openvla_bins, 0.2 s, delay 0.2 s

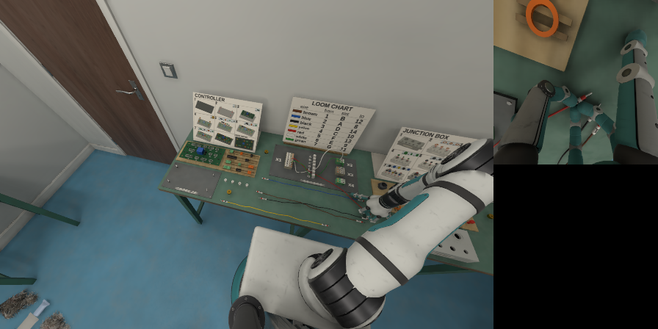R 619 247 924, 2 52 85, -74 58 -34, 5, tips 0 -10 133, 104 -34 137, 6 9 133, -6 8 134, -102 -33 139. Base. Camera 1761, 0 -55 -83

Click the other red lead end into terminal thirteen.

127 121 120 128 125 123 0 128 128 128 128 128 128 128 128 128 128 128 128 128 128 128 128 128 128
